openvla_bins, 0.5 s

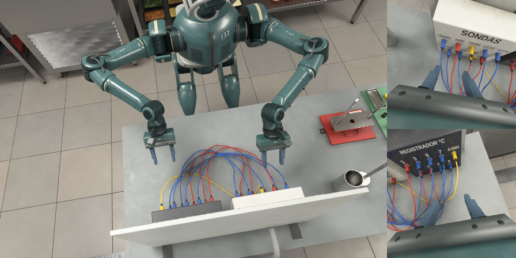R -112 117 1031, 13 87 47, -99 16 -1, 59. L 302 127 1011, 15 87 47, -99 17 0, 53. Base. Camera 1125, -7 -45 -89

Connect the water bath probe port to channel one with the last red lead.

128 128 128 128 128 128 138 127 81 140 127 128 128 139 128 128 128
